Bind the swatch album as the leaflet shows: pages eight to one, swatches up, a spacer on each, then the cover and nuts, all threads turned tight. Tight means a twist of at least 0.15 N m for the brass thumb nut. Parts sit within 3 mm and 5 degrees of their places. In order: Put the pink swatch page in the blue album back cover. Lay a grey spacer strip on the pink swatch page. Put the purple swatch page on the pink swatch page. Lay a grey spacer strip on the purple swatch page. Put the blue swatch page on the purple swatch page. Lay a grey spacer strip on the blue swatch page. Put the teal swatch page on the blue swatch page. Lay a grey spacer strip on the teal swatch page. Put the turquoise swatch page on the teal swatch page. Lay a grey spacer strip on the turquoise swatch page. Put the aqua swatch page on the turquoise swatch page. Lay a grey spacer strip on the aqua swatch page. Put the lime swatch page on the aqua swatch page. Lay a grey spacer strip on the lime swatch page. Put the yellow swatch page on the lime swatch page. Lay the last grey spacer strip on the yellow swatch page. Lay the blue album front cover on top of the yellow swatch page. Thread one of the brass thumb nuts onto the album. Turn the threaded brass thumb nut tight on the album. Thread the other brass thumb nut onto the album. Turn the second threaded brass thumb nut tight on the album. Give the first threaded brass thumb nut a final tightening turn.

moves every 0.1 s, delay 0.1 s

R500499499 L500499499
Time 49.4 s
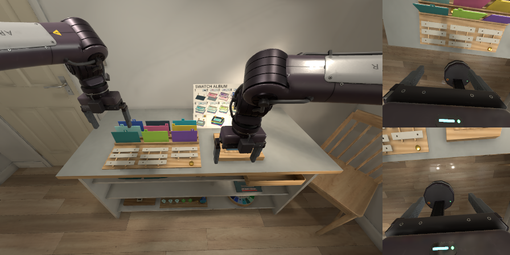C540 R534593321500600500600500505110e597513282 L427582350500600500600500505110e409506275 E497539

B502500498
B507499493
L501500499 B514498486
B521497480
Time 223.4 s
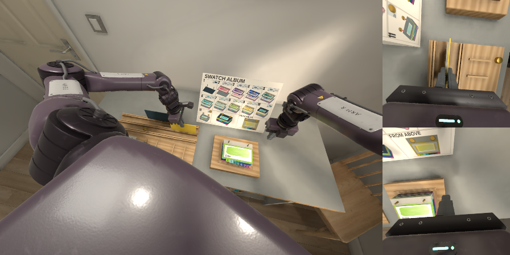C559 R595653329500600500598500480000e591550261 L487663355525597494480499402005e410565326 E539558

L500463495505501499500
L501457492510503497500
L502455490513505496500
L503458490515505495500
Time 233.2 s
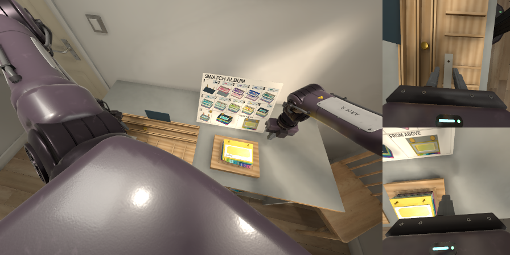C559 R595653329500600500598500480000e591550261 L402673347526596495479500402033e407536324 E539558

L492512500
L498504499
hold
hold
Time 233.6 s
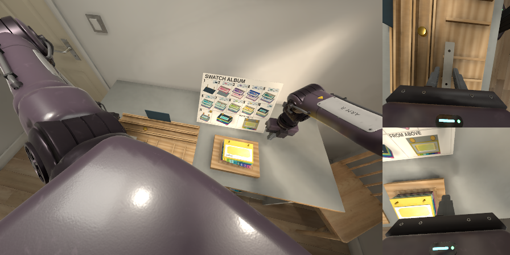C559 R595653329501600500598500480000e592550261 L399677348526596495480500402033e406540323 E539558

hold
hold
hold
L501499499
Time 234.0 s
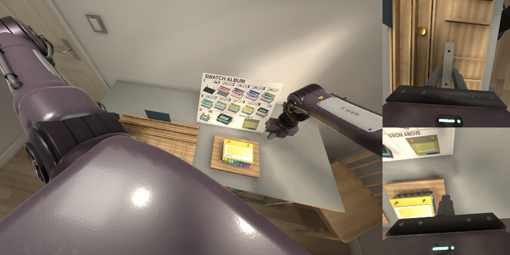C559 R595653329501600500598500480000e591550261 L399677348526596495480500402033e406540323 E539558

hold
L501498498
hold
hold
L500504497
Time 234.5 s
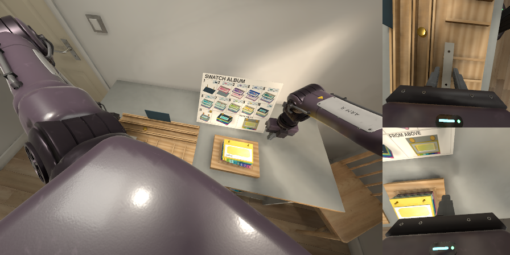C559 R595653329500600500598500480000e591550261 L399677348526596495480500402033e406540323 E539558

L501510495500500501500
L501512495
L500510496
L500508498
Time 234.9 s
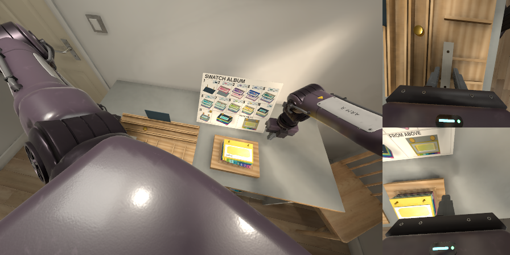C559 R595653329500600500598500480000e591550261 L399681346525597494480499402033e404544322 E539558

L500506499501500500467
L500503499
hold
hold
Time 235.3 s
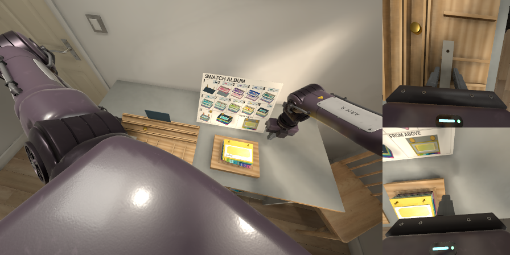C559 R595653329500600500598500480000e591550261 L399684346525597495480500402033e403546321 E539558

hold
hold
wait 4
Re497502503 Le496503495
hold
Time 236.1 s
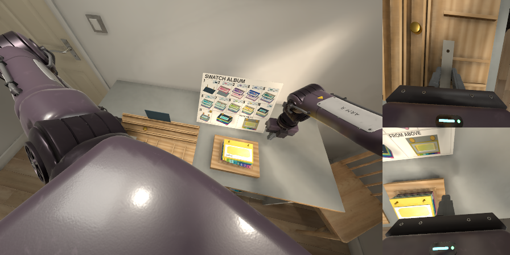C559 R595653329500600500598500480000e591550261 L399684346525597495480500402026e402546320 E539558

hold
Re497502503 Le496503496
L500497499
L502486499
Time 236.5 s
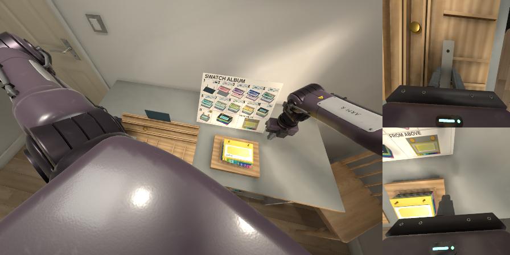C559 R595653329501600500598500480000e591550261 L399684346525597495480500402026e401546319 E539558

L504475496
L522475492
L539482487
L549488485
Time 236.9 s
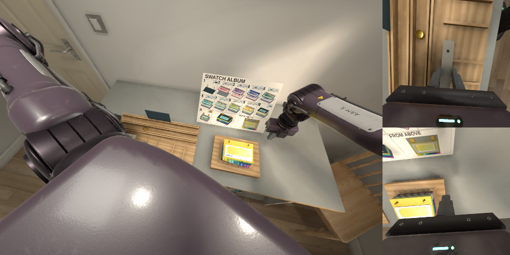C559 R595653329501600500598500480000e592550261 L403676345525597495480500402026e403537320 E539558

L552492484
L553493484
L552493484
L552493484
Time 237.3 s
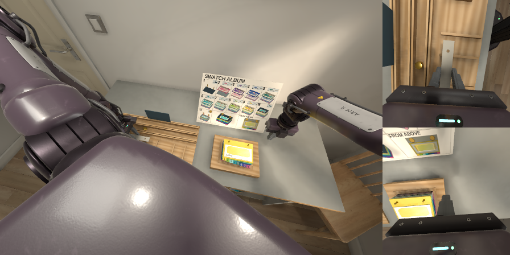C559 R595653329500600500598500480000e591550261 L428672338525597495480500402026e405531320 E539558

L553493484
L553493484
L553493484
L553493484
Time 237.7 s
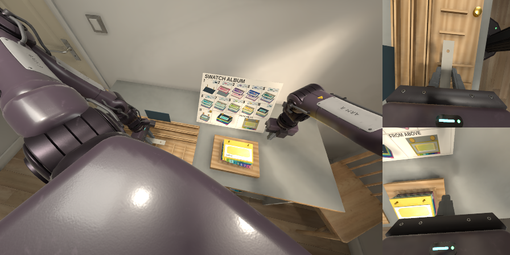C559 R595653329501600500598500480000e591550261 L451669332525597495480500402026e403535320 E539558

L552493484
L552493484
L553493484
L553493484
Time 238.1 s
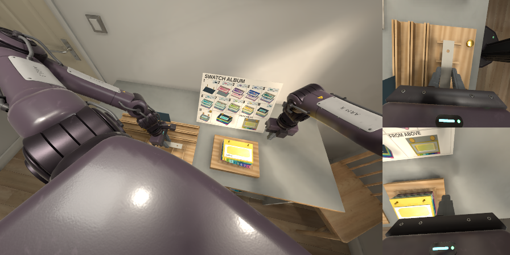C559 R595653329501600500598500480000e591550261 L471667327525597495480500402026e402546320 E539558

L553493484
L552494484e523567500
L552494484e534562503
L553494485500500500500
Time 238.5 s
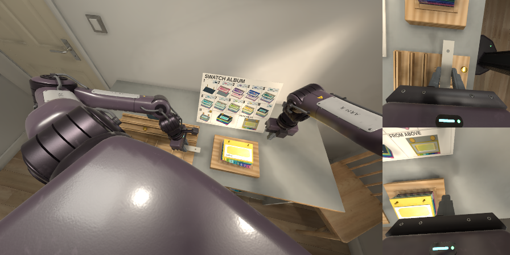C559 R595653329501600500598500480000e591550261 L495664320525597495480500402026e406573319 E539558

L553494487
L554494492e556531514
L555494497e559513523
L554495504500499500500e559500525
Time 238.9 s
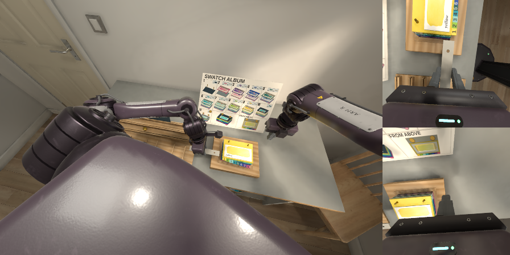C559 R595653329501600500598500480000e591550261 L518662316525597495480500402026e427593323 E539558

L553496509e556492523
L552496514e554486520
L550496518e552486514
L548497519e548491506
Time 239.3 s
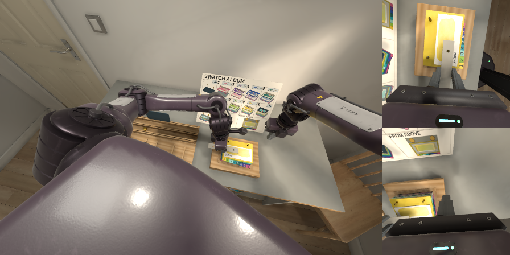C559 R594653329501600500598500480000e590550261 L541661320525597495481500402026e451591333 E539558

L543498517
L529505511
L514511505
L504508502
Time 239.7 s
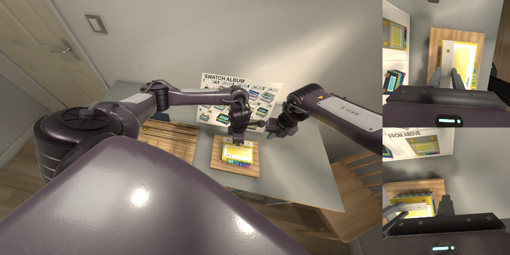C559 R594653329500600500598500480000e590550261 L560662328525597495481500402026e468588333 E539558

hold
hold
hold
L500500498
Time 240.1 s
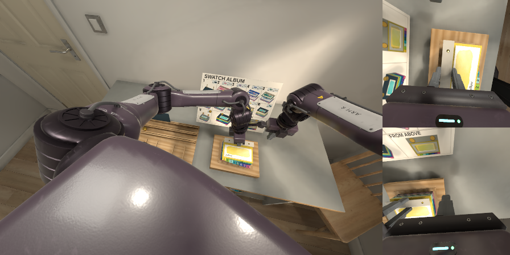C559 R594653329501600500598500480000e591550261 L561663329525597495481500402026e469589333 E539558

L500501498500501500500
L499502499
L499503499
L499503499
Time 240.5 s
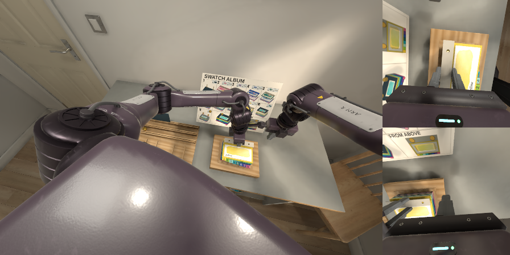C559 R594653329500600500598500480000e590550261 L560664328525597495480500402026e469589333 E539558

L500503498
hold
hold
hold
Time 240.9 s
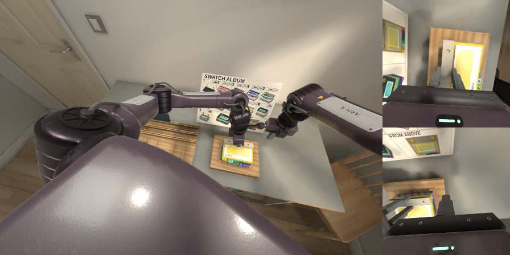C559 R594653329500600500598500480000e590550261 L561666328525597495480500402026e469589333 E539558

hold
hold
L498500499
hold
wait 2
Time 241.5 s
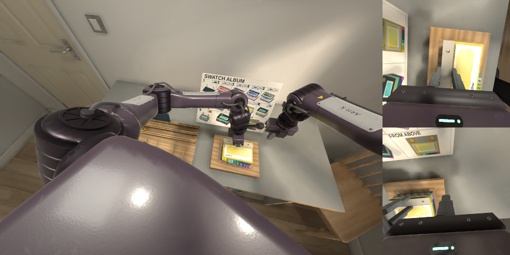C559 R594653329500600500598500480000e590550261 L560666328525597495480500402026e469590333 E539558

hold
L500499499
L501499499
L501500499
L500501499500500500510
L499501499500500500508
hold
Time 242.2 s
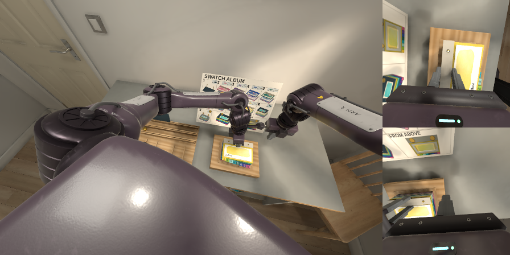C559 R594653329500600500598500480000e590550261 L561666329525597495480500402026e469590332 E539558

hold
hold
hold
hold
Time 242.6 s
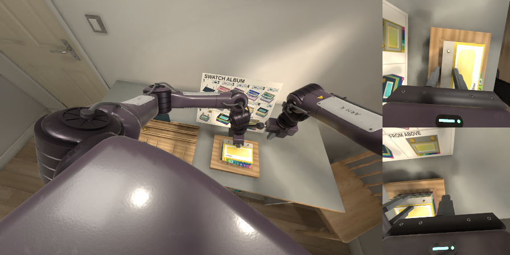C559 R594653329500600500598500480000e590550261 L561666329525597495480500402034e469590332 E539558

hold
hold
L498487499
L494475502
L480475511500500500497
